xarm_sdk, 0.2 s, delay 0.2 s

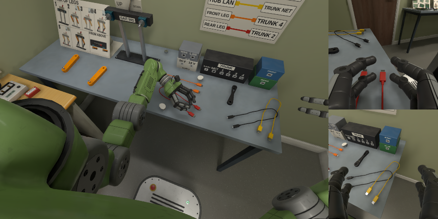R 543 -389 1010, 71 30 -64, 39 -92 0, 126, tips 18 -74 147, 18 74 147, -18 74 147, -18 -74 147. L 511 48 829, -34 -87 -36, -93 36 0, 26, tips 18 21 147, 18 -21 147, -18 -21 147, -18 21 146. Base. Camera 99 23 1403, 50 19 -84, 35 -94 0
right.set_servo_cartesian([542.6, -388.7, 1010.5, -179.9, -50.0, 22.8])
right.set_gripper_position(850)
right.move_thumb(18.4, -73.9, 146.6)
right.move_index(18.4, 73.8, 146.7)
right.move_middle(-18.4, 73.8, 146.7)
right.move_ring(-18.4, -73.8, 146.7)
left.set_servo_cartesian([510.9, 48.4, 828.5, 179.4, -69.2, -110.4])
left.set_gripper_position(175)
left.move_thumb(18.4, 20.8, 146.5)
left.move_index(18.4, -21.1, 146.6)
left.move_middle(-18.4, -21.1, 146.6)
left.move_ring(-18.4, 20.9, 146.0)
base.move(0.0, 0.0, 0.0)

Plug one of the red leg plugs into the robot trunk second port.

right.set_servo_cartesian([542.6, -388.6, 1010.4, -179.9, -50.0, 22.8])
right.move_thumb(18.4, -73.8, 146.7)
right.move_index(18.4, 73.6, 146.7)
right.move_middle(-18.4, 73.6, 146.7)
right.move_ring(-18.4, -73.6, 146.7)
left.set_servo_cartesian([507.0, 36.4, 796.8, 181.1, -69.2, -112.0])
left.set_gripper_position(179)
left.move_thumb(18.4, 21.1, 146.6)
left.move_index(18.4, -21.6, 146.5)
left.move_middle(-18.4, -21.6, 146.5)
left.move_ring(-18.4, 21.5, 146.1)
base.move(0.0, 0.1, 0.0)
